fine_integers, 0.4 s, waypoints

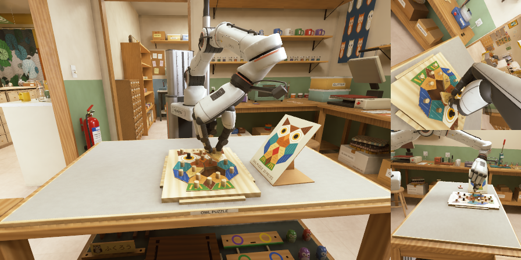R 670 -270 914, -26 16 -95, -33 -94 -7, 2, tips 21 47 177, 23 77 179, 9 63 92, -14 60 82, -31 58 75. Base. Camera 1107 -564 1119, -85 45 -27, 48 88 -1
67045,-27011,91421,-29530,4822,4343,152,2128,4749,17665,2293,7713,17907,880,6348,9183,-1439,5962,8200,-3055,5811,7455,0,0,0

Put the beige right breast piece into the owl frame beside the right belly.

69594,-27897,89888,-30192,1002,4544,0,2226,5515,17477,2379,7012,17653,877,6311,9196,-1467,6001,8182,-2970,5781,7524,-12,-2,1
